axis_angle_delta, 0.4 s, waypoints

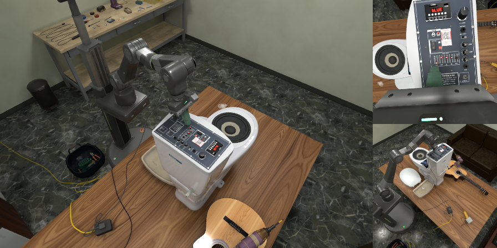R 722 -232 650, 32 -4 -95, -13 -99 0, 0. Camera 1033 -745 1351, -34 55 -77, 85 53 1

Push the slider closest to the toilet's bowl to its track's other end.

position: 0.0 -0.1 -1.0; rotation: 0.68 -0.65 -0.33 0.1
